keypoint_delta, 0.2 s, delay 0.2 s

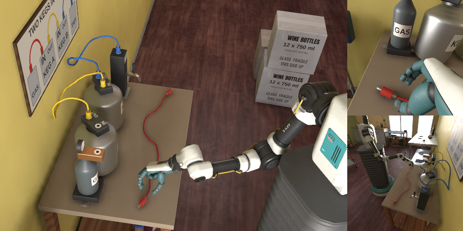R -8 1348 1016, -28 89 -36, -91 -12 41, 37, tips 15 21 124, 24 73 125, 7 73 125, -10 40 66, -21 39 60. Base. Camera 2163, 5 69 73, 100 -7 0

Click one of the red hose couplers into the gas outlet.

R494529479483498505504501504t500504500i499496500m500495500r500500501l499500500 B500500500
